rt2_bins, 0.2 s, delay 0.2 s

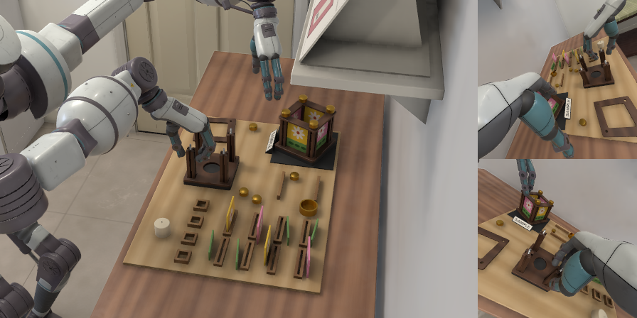R 607 211 104, 0 4 -100, 95 31 1, 30, tips 21 32 153, 34 82 154, 8 83 154. L 652 514 166, 0 -2 -100, -72 70 -1, 119, tips 21 14 152, 30 -130 154, 6 -130 154. Base. Camera 1351 -858 1114, -39 68 -62, 87 49 0

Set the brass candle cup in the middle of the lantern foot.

0 129 128 145 128 128 128 194 128 128 128 128 128 128 129 127 128 128 128 128 128 128 128 0 128 128 128 128 128 128 128 128 128 128 128 128
